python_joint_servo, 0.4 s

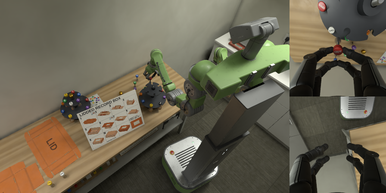R joints 13 -35 62 91 105 165 2, 372 -265 148, 0 0 -100, 0 100 0, 46, tips 18 -31 146, 18 31 147, -18 31 147, -18 -31 147. L joints 2 -4 51 77 118 148 40, 543 226 203, 21 5 -98, -23 97 0, 17, tips 18 16 146, 18 -16 146, -18 -5 141, -18 5 141. Torso joints 772. Base. Camera -383 772 1324, 54 -30 -79, -44 -90 4
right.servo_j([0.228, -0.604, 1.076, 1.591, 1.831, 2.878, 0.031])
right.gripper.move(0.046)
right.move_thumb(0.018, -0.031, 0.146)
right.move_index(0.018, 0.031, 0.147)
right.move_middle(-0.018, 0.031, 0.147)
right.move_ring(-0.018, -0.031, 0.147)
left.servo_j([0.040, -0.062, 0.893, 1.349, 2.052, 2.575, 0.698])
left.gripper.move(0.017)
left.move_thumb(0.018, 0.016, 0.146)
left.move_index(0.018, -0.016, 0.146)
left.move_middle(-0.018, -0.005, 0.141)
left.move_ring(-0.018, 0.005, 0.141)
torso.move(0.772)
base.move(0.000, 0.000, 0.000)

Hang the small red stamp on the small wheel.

right.servo_j([0.228, -0.601, 1.074, 1.591, 1.831, 2.877, 0.032])
left.servo_j([0.048, -0.164, 1.006, 1.367, 1.986, 2.663, 0.601])
left.gripper.move(0.002)
left.move_thumb(0.018, -0.012, 0.130)
left.move_index(0.018, 0.023, 0.122)
left.move_middle(-0.018, 0.021, 0.124)
left.move_ring(-0.018, -0.021, 0.124)
